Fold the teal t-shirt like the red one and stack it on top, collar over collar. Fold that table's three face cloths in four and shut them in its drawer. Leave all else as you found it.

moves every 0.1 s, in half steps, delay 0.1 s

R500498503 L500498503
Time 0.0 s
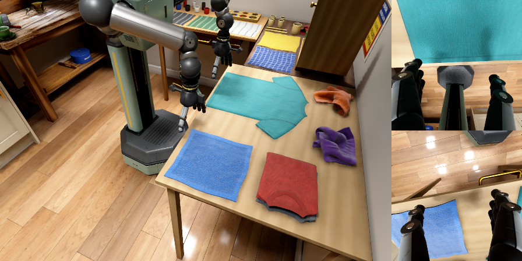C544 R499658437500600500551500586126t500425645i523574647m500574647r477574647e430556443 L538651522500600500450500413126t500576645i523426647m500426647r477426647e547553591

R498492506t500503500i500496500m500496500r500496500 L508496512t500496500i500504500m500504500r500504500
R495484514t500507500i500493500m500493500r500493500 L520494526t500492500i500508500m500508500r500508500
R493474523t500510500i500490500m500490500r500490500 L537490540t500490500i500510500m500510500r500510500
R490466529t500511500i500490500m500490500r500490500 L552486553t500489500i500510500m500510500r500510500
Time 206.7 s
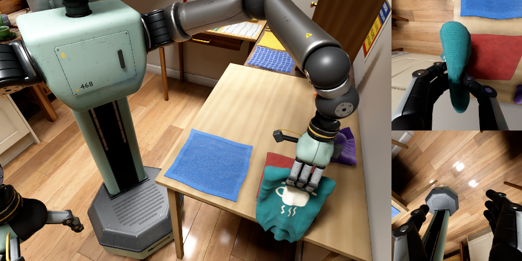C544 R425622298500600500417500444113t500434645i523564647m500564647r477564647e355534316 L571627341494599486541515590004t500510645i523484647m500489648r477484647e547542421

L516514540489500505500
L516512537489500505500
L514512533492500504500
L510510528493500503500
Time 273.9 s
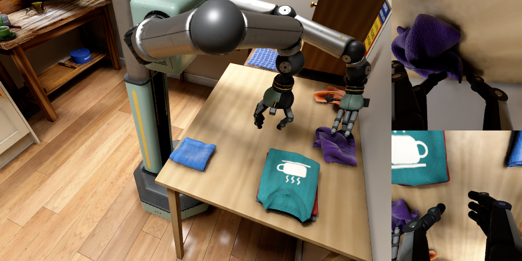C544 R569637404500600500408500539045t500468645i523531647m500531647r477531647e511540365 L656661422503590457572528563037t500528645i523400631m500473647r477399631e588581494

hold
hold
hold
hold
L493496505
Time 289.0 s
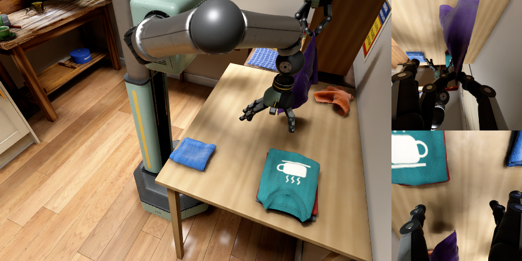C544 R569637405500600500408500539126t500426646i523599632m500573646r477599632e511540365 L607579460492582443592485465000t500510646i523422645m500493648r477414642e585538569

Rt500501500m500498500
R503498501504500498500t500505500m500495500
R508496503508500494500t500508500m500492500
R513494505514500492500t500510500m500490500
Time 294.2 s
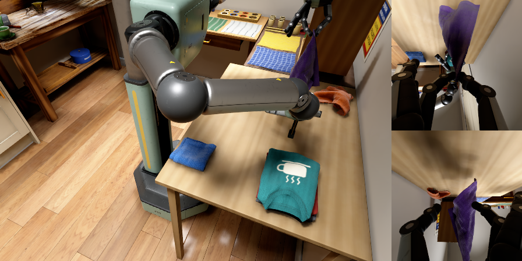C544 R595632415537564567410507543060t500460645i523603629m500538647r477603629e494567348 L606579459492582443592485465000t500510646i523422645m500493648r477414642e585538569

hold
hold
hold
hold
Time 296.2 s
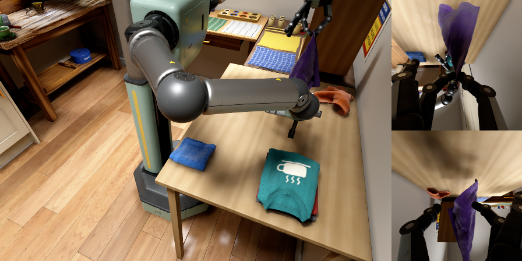C544 R595632415537564567410507543060t500460645i523603629m500538647r477603629e494567348 L606579459492582443592485465000t500510646i523422645m500493648r477414642e585538569

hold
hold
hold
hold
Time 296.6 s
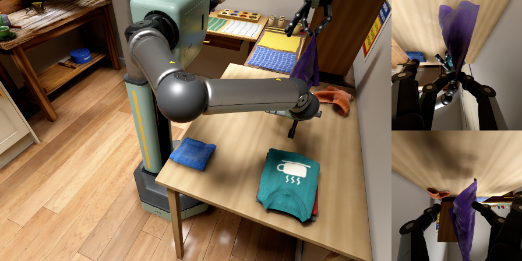C544 R595632414537564567410507543060t500460645i523603629m500538647r477603629e494567348 L606579459492582443592485465000t500510646i523422645m500493648r477414642e585538569

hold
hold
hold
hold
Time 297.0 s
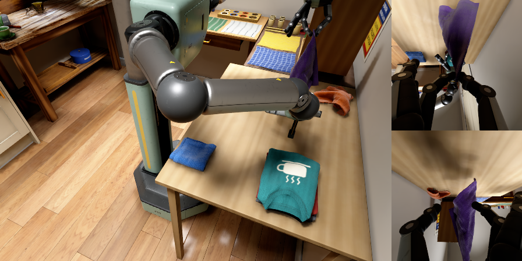C544 R595632414537564567410507543060t500460645i523603629m500538647r477603629e494567348 L606579459492582443592485465000t500510646i523422645m500493648r477414642e585538569

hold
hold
L496498502502494504500
L496498502501486508500
L496496502502478514500
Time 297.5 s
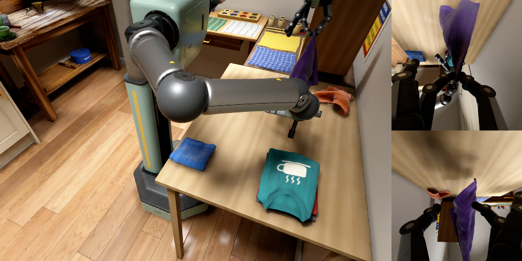C544 R595632415537564567410507543060t500460645i523603629m500538647r477603629e494567348 L606579459492582444594487468000t500510646i523422645m500492648r477414642e585538569

L497496503504472518500
L497498503505470517500
L496498502505470517500
L495496502504470518500
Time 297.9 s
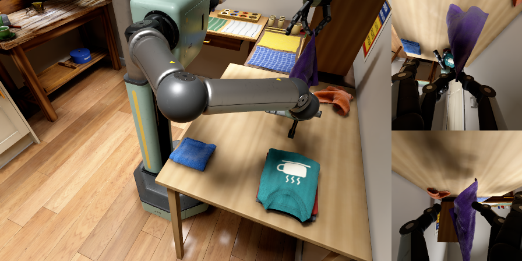C544 R595632415537564567410507543060t500460645i523603629m500538647r477603629e494567348 L606579460493583444599500488000t500510646i523422645m500493648r477414642e585538569

L495496504504470518500
L497498503504470518500e500498496
L496498502504470518500
L496498502504470518500
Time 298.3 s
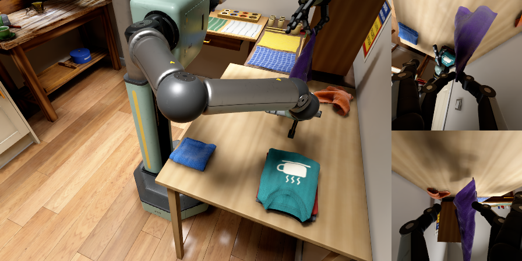C544 R595632415537564567410507543060t500460645i523603629m500538647r477603629e494567348 L606578460494583445598514511000t500510646i523422645m500493648r477414642e585538568

L496496502504470518500
L496498502504470518500
L497498503504470518500
L497498503504470518500
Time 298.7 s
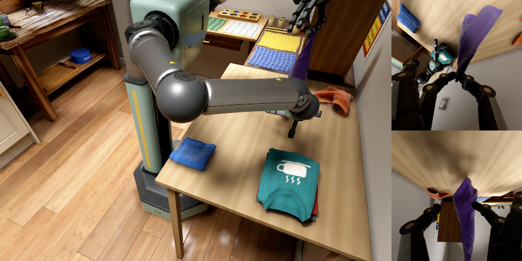C544 R595632414537564567410507543060t500460645i523603629m500538647r477603629e494567348 L605578460495584446590527533000t500509646i523422645m500493648r477414642e586538568

L496498502504470518500
L496498502504470518500e501496493
L496498502504470518500e496488495
L495498502503472516500e493484499
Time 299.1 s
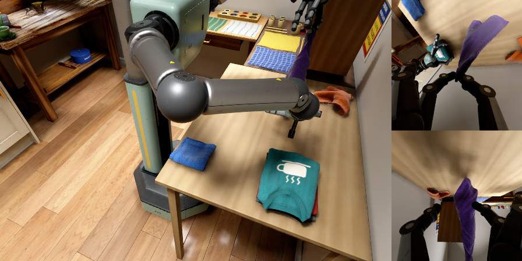C544 R595632414537564567410507543060t500460645i523603629m500538647r477603629e494567348 L605578460495585447576537554000t500509646i523422645m500493648r477414642e586539567

L495498502503470516500
L497498503503470516500
L497500503503470516500
L499498503503468516500
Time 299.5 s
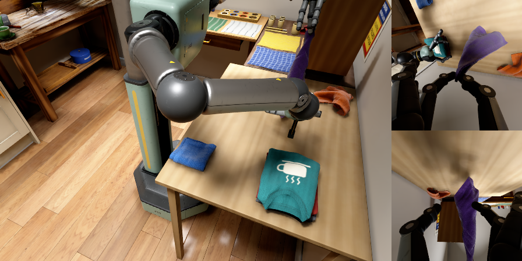C544 R595632414537564567410507543060t500460645i523603629m500538647r477603629e494567348 L605578461496586448557544569000t500509646i523422645m500493648r477414642e585537567

L496498502504470518500e495488493
L496498502504470518500
L496496502505470515500e495488493
L497498503505470515500
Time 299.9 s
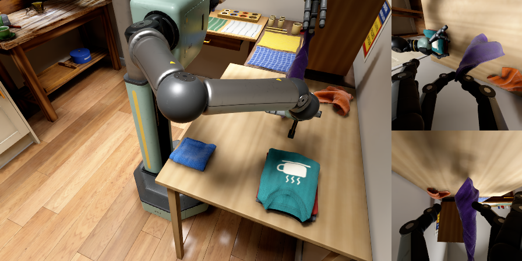C544 R595632414537564567410507543060t500460645i523603629m500538647r477603629e494567348 L605578461497586450532548581000t500509646i523422645m500493648r477414642e585535566

L497498503503468516500
L497500503503468516500e498494496
L497498503503470516500e494486496
L496498502504470518500
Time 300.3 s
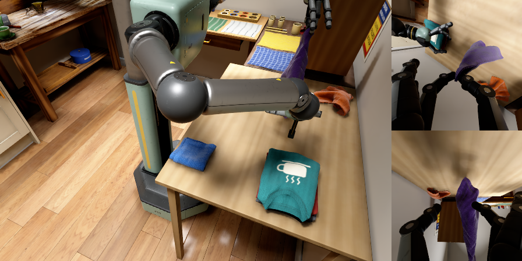C544 R595632414537564567410507543060t500460645i523603629m500538647r477603629e494567348 L605578461498588452506548587000t500509645i523422645m500493648r477414642e584534566

R498498501 L496498502504470518500
L498498501503468516500
L499498503502468514500e500496496
L497500503503468516500e495490498
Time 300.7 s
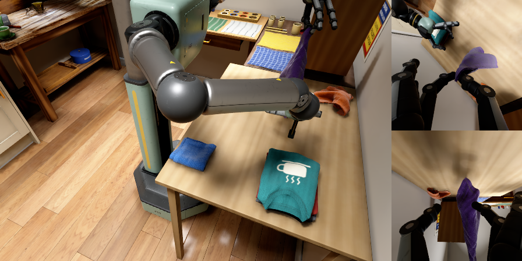C544 R595632414537564567410507543060t500460645i523603629m500538647r477603629e494567348 L605578461498588453480545587000t500509645i523422645m500493648r477414642e584533564

L495500504503468516500e492486497
L497500503502470514500
L499502503502470514500
L499504503502468514500
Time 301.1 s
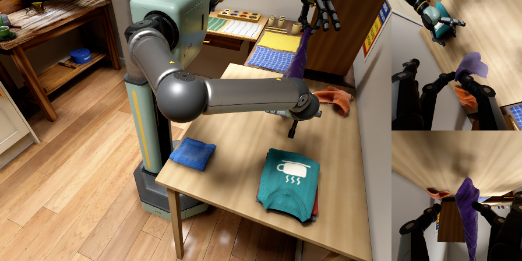C544 R595632414537564567410507543060t500460645i523603629m500538647r477603629e494567348 L604578462498589454455540580000t500508645i523422645m500493648r477414642e583531565

L499504503502468514500
L497504503502468514500
L497504503503468516500e502500495
L497504503502468514500
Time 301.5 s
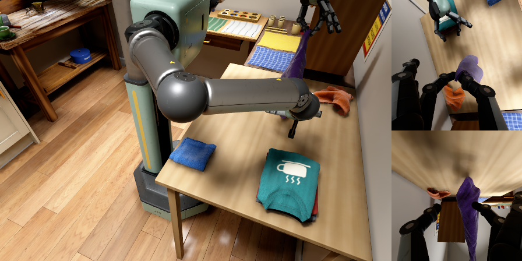C544 R595632414537564567410507543060t500460645i523603629m500538647r477603629e494567348 L605580462499589455435533568000t500508645i523422645m500493648r477414642e584532564

L497504503502468514500e498494496
L497506503502470514500e494490496
L497506503502470514500
L497506503503476512500
